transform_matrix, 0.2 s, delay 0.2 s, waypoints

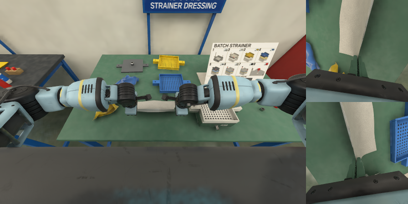R 458 -137 65, 27 0 -96, 96 -2 27, 2. L 461 103 66, 27 -1 -96, -96 1 -27, 2. Base. Head 0 54. Camera 149 0 572, 58 0 -81, 0 -100 0
right matrix: 0.015 0.961 0.275 0.458 1.000 -0.017 0.003 -0.137 0.008 0.275 -0.961 0.065; gripper: 0.002
left matrix: -0.010 -0.962 0.272 0.461 -1.000 0.008 -0.005 0.103 0.003 -0.272 -0.962 0.066; gripper: 0.002
base: 0.000 0.000 0.000
head: -0.002 0.951

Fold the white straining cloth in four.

right matrix: 0.015 0.961 0.277 0.428 1.000 -0.016 0.003 -0.137 0.007 0.277 -0.961 0.045; gripper: 0.003
left matrix: -0.009 -0.962 0.274 0.431 -1.000 0.009 -0.003 0.103 0.000 -0.274 -0.962 0.046; gripper: 0.003
head: -0.003 0.950
